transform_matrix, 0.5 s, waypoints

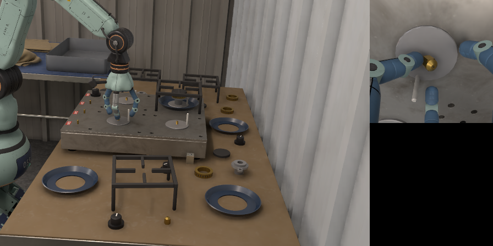R 385 -57 107, 0 0 -100, 11 99 0, 55, tips 0 -19 146, 38 22 148, -37 22 148. Base. Camera 593 -1475 659, 1 93 -37, 100 2 7
matrix: -0.994 0.111 0.000 0.385 0.111 0.994 0.003 -0.057 0.001 0.003 -1.000 0.107; gripper: 0.055; thumb: 0.000 -0.019 0.146; index: 0.038 0.022 0.148; middle: -0.037 0.022 0.148
base: 0.000 0.000 0.000

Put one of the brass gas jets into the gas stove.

matrix: -0.356 0.935 0.002 0.394 0.935 0.356 0.002 -0.062 0.001 0.003 -1.000 0.107; gripper: 0.072; thumb: 0.000 -0.020 0.147; index: 0.048 0.028 0.147; middle: -0.048 0.028 0.147
